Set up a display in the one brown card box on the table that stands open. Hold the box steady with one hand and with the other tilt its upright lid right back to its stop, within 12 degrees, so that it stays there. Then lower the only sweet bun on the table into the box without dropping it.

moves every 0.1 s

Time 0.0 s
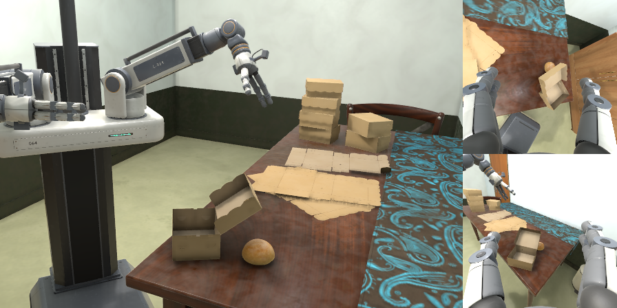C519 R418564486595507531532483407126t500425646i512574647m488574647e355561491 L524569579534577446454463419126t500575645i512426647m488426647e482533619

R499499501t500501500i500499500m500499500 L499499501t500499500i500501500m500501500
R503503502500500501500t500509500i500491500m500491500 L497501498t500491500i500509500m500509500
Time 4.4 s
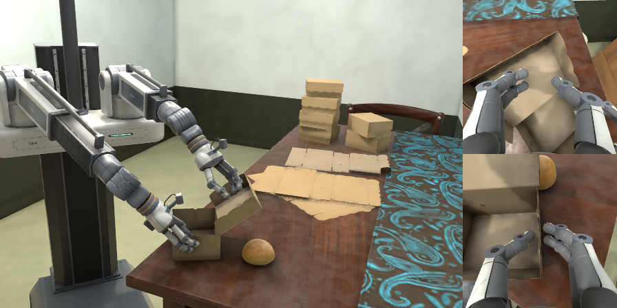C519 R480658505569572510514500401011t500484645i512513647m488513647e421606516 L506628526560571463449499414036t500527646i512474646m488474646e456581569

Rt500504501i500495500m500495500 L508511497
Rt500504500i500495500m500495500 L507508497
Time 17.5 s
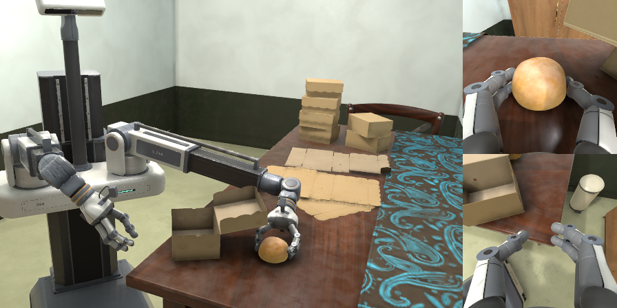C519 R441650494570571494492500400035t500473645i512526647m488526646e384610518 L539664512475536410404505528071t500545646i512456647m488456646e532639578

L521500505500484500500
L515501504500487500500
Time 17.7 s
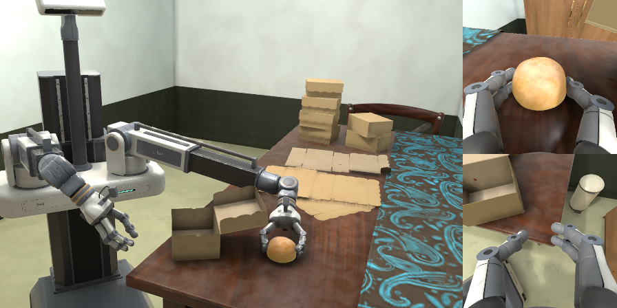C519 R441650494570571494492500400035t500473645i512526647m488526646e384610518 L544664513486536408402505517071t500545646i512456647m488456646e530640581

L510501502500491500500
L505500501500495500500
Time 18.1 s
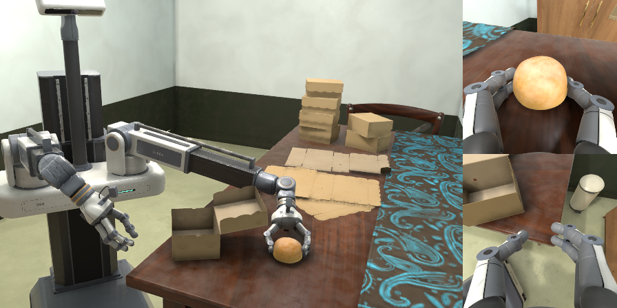C519 R441650494570571494492500400035t500473645i512526647m488526646e384610518 L547665513494536407400505508071t500545646i512456647m488456646e529640582

hold
hold
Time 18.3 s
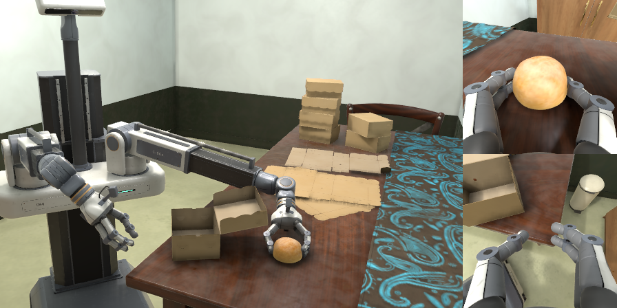C519 R441650494570571494492500400035t500473645i512526647m488526646e384610518 L547665513494536407400505508071t500545646i512456647m488456646e529640582

Lt500502500i500498500m500498500
L499498500502500499500t500511500i500488500m500488500
L499498500506499499500t500517500i500483500m500483500
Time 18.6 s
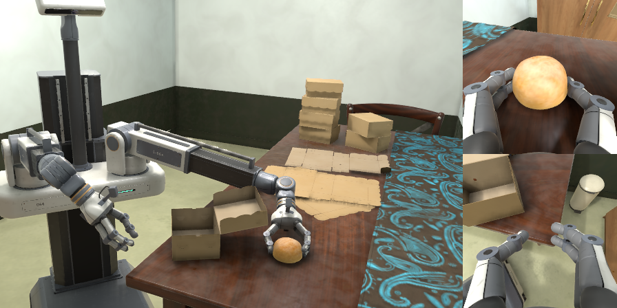C519 R441650494570571494492500400035t500473645i512526647m488526646e384610518 L547665513494537407400505508077t500548646i512454647m488454647e528640581

L499497499509498499500t500516499i500487500m500487500
L499497499514497499500t500506500i500495500m500495500
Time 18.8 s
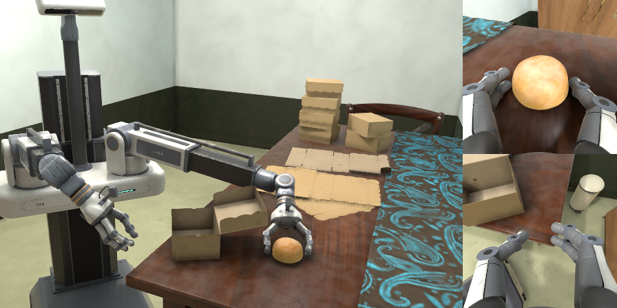C519 R441650494570571494492500400035t500473645i512526647m488526646e384610518 L547665513496543410400505507099t500559646i512443647m488442647e528637580

L498497499518496499500t500499500
L498496499519496499500
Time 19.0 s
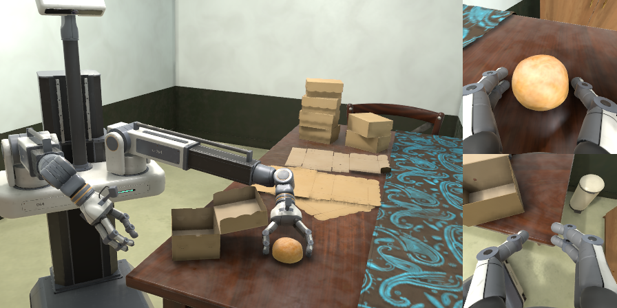C519 R441650494570571494492500400035t500473645i512526647m488526646e384610518 L547665513498554416400505505101t500560646i512442647m488442647e526631577

L498496498519496499500i500501500m500501500
L499497499517497499500
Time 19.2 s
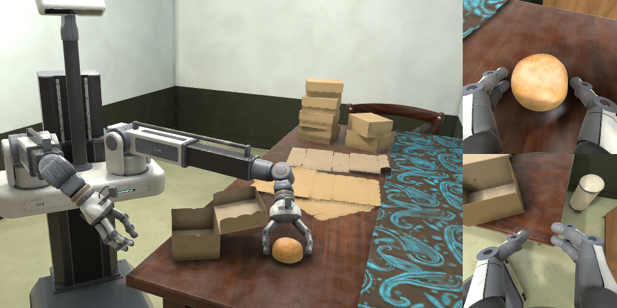C519 R441650494570571494492500400035t500473645i512526647m488526646e384610518 L547665513501565424400505503099t500558646i512442647m488442647e525625572

L498497499514498499500
L499498500508498500500
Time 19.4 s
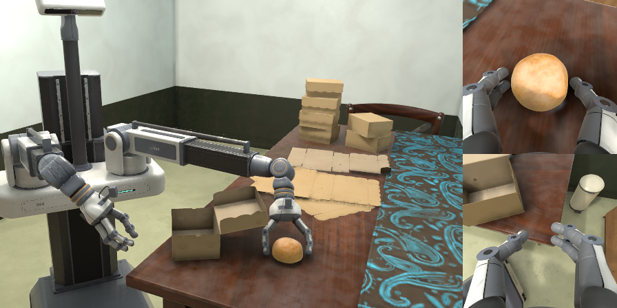C519 R441650494570571494492500400035t500473645i512526647m488526646e384610518 L547665513503572431400505502099t500558646i512443647m488442647e524621568

hold
hold
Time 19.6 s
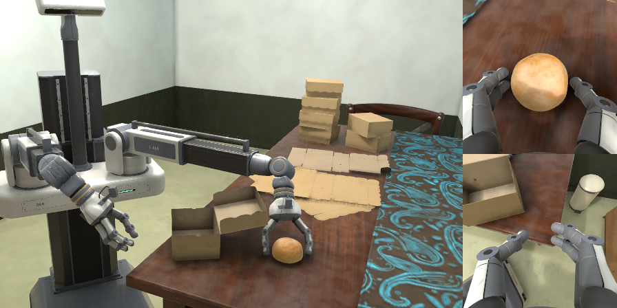C519 R441650494570571494492500400035t500473645i512526647m488526646e384610518 L547665513503574433400505501099t500558646i512443647m488442647e524620567

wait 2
Lt500491501i500509501m500509501
hold
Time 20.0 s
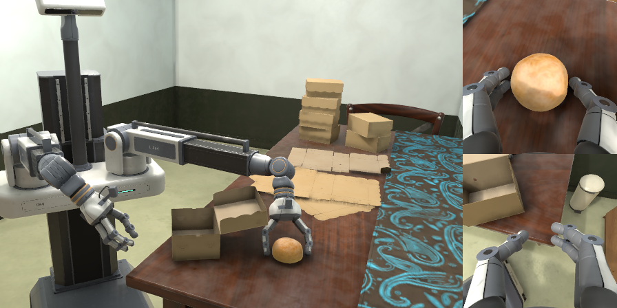C519 R441650494570571494492500400035t500473645i512526647m488526646e384610518 L547665513503574433400505501091t500555646i512446647m488446647e524620567

Lt500492501i500509501m500509501
Lt500495500i500506500m500507500
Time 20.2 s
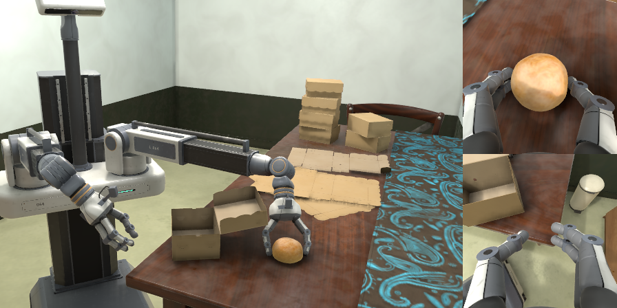C519 R441650494570571494492500400035t500473645i512526647m488526646e384610518 L547665513503574433400505501082t500550647i512451648m488450648e524620567

Lt500496500i500504500m500509501
Li500504499m500509500
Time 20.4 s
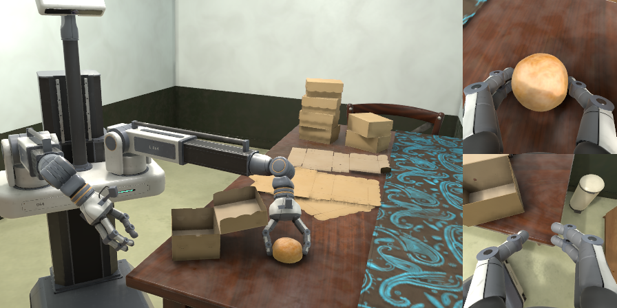C519 R441650494570571494492500400035t500473645i512526647m488526646e384610518 L547665513504574433400505501078t500548647i512453648m488453648e524620567

Lt500497499m500509500
Lt500497499i500503499
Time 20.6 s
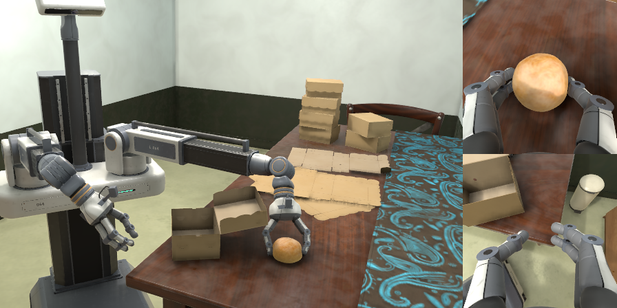C519 R441650494570571494492500400035t500473645i512526647m488526646e384610518 L547665513504574433400506501075t500547646i512455647m488456648e524620567

R500499500 Lt500496499i500503499
Lm500504499
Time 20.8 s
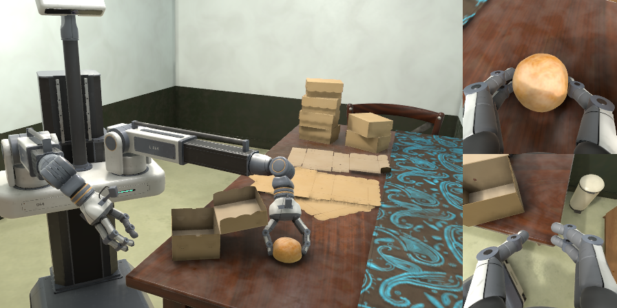C519 R441650494570571494492500400035t500473645i512526647m488526646e384610518 L547665513504574433400506501073t500546646i512456647m488457648e524620567

Li500502500m500502499
R499499501 Lm500501499
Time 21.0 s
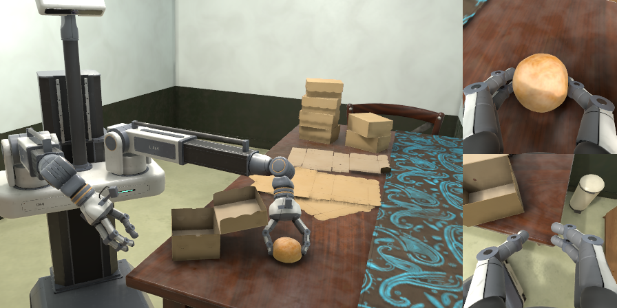C519 R441650494570571494492500400035t500473645i512526647m488526646e385610518 L547665513504574433400506501071t500545645i512456646m488458647e524620567

L500497501m500501499
L504490502500498500500m500500499
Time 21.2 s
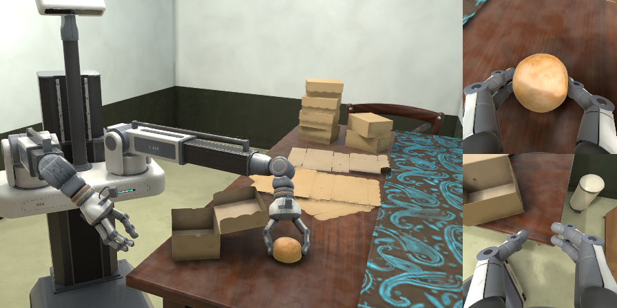C519 R441650494570571494492500400035t500473645i512526647m488526646e385610518 L547665513503574433400505501071t500545645i512456647m488457646e524620567

L509481504500496500500
L514467506501492501500
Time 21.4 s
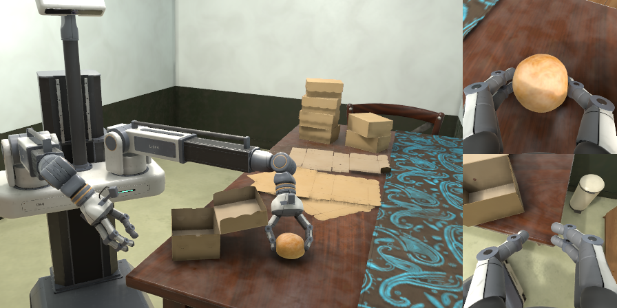C519 R441650494570571494492500400035t500473645i512526647m488526646e385610518 L550660514506574433400505497071t500545645i512457647m488457646e525618568

L518455507501488501500m500500501
L516448508501485501500
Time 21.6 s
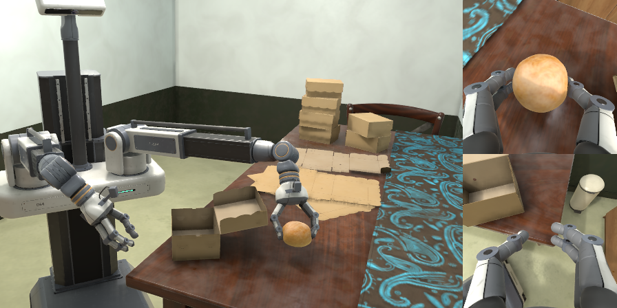C519 R441650494570571494492500400035t500473645i512526647m488526646e385610518 L554650515512575435401504487071t500545645i512457647m488456646e526610568

L512447509501483501500
L503451508501481501500
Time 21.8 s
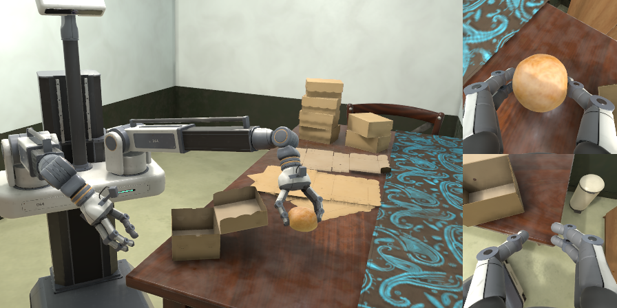C519 R441650494570571494492500400035t500473645i512526647m488526646e385610518 L556639517519576438403503475071t500545645i512457647m488456647e525600569

L494456507501481501500
L484463505502481501500
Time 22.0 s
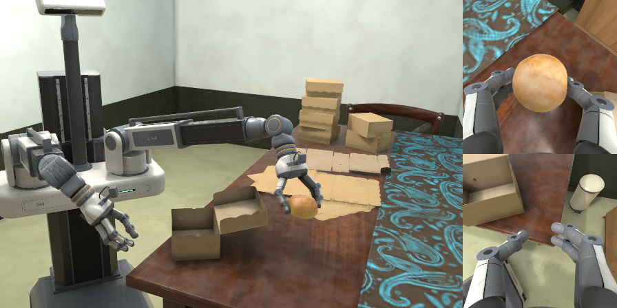C519 R441650494570571494492500400035t500473645i512526647m488526646e385610518 L555631519527577442408503462071t500545645i512457647m488456647e520592568

L477468504502481502500
L469475502502481502500
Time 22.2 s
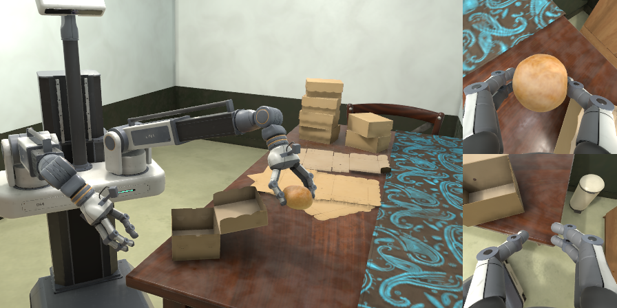C519 R441650494570571494492500400035t500473645i512526647m488526646e385610518 L550625519533578447414502449071t500545645i512457647m488456647e512586566

L462480502501480501500
L455485501501480501500
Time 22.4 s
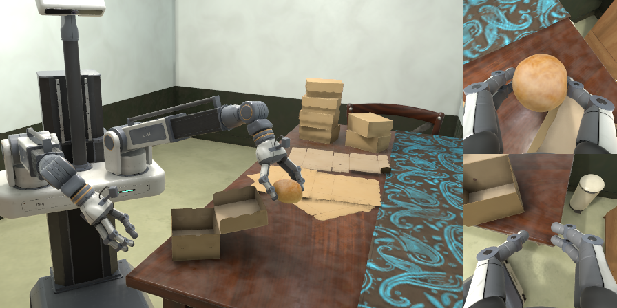C519 R441650494570571494492500400035t500473645i512526647m488526646e385610518 L541622520540579453422502437071t500545645i512457647m488456647e502583564

L450489501502481502500
L446493500502481502500
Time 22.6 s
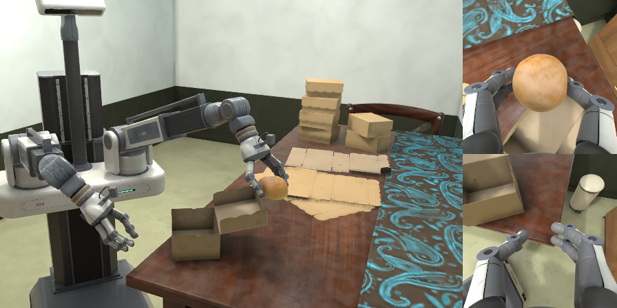C519 R441650494570571494492500400035t500473645i512526647m488526646e385610518 L531620520545580460432502427071t500545645i512457647m488456647e490581562

L443496499502481501500
L442499499502481501500
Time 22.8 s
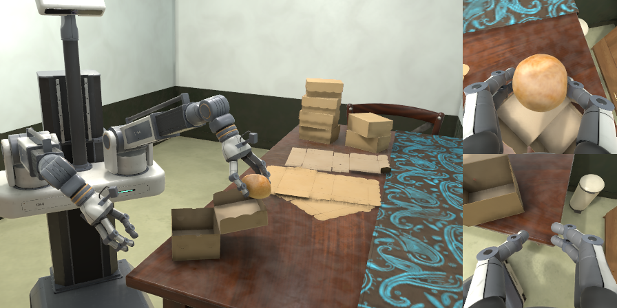C519 R441650494570571494492500400035t500473645i512526647m488526646e385610518 L519620520550580468442503418071t500545645i512457647m488456647e477580559

L442501499502481502500
L443503500501481502500
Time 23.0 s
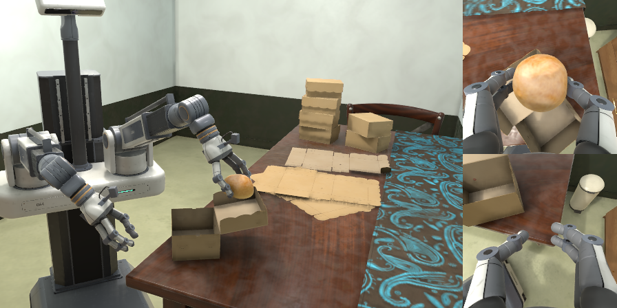C519 R441650494570571494492500400035t500473645i512526647m488526646e385610518 L507621520553581476454503411071t500545645i512457647m488456647e465581555

L444506501501481502500
L446512504502481502500
